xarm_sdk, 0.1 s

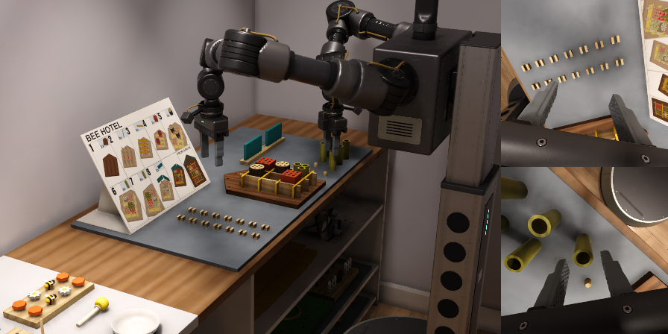R 372 -172 834, 0 0 -100, -79 61 0, 42. L 510 361 959, 0 0 -100, 87 -50 0, 68. Base. Camera -487 1998 1681, 44 -82 -36, -88 -47 0
right.set_servo_cartesian([372.0, -172.0, 834.0, -179.8, -0.1, -127.4])
right.set_gripper_position(325)
left.set_servo_cartesian([509.7, 361.4, 958.9, 179.9, 0.0, 60.0])
left.set_gripper_position(522)
base.move(0.0, 0.0, 0.0)

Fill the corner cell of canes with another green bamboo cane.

right.set_servo_cartesian([372.2, -172.1, 833.7, -179.8, 0.0, -127.3])
right.set_gripper_position(149)
left.set_servo_cartesian([510.1, 361.3, 958.9, 179.8, 0.1, 60.0])
